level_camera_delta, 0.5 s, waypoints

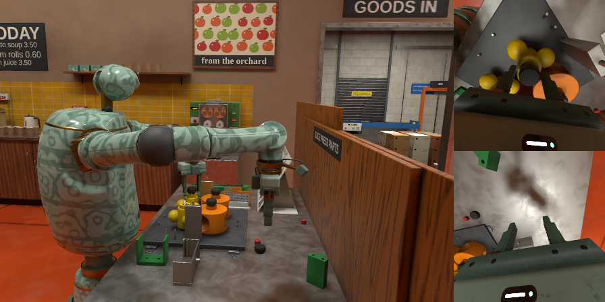R 114 318 828, 0 100 -1, -8 -1 -100, 54. L -145 405 1359, -1 100 1, 88 0 47, 53. Base. Camera 1418, 0 17 99, 100 -2 0

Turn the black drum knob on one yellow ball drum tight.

R500500500 L500499500500529500460 B500500500
